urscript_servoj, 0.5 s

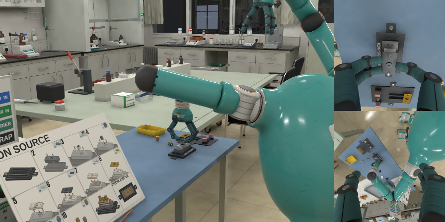R joints 163 35 -51 68 132 -115 -91, 283 64 507, -3 26 -97, -99 -14 -1, 126, tips 0 -75 146, 12 74 147, -12 74 147. L joints 129 102 -105 129 -81 75 90, 396 324 51, -1 1 -100, 77 64 0, 24, tips 0 21 129, 12 -20 131, -12 -20 131. Torso joints 368. Base. Camera -1019 911 567, 91 -33 -24, -35 -94 -1
servoj([2.8454, 0.6078, -0.8889, 1.1889, 2.3010, -2.0046, -1.5860]) # right
rq_move(0) # right
set_thumb([0.000, -0.075, 0.146]) # right
set_index([0.012, 0.074, 0.147]) # right
set_middle([-0.012, 0.074, 0.147]) # right
servoj([2.2517, 1.7747, -1.8368, 2.2533, -1.4174, 1.3170, 1.5787]) # left
rq_move(207) # left
set_thumb([0.000, 0.021, 0.129]) # left
set_index([0.012, -0.020, 0.131]) # left
set_middle([-0.012, -0.020, 0.131]) # left
set_torso([0.368])
set_base([0.000, 0.000, 0.0000])

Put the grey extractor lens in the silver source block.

servoj([2.8451, 0.6072, -0.8893, 1.1874, 2.3003, -2.0050, -1.5873]) # right
servoj([2.2424, 1.7705, -1.8387, 2.2517, -1.4245, 1.3093, 1.5805]) # left
rq_move(237) # left
set_thumb([0.000, 0.013, 0.124]) # left
set_index([0.012, -0.014, 0.128]) # left
set_middle([-0.012, -0.013, 0.128]) # left
set_base([0.000, 0.000, -0.0001])
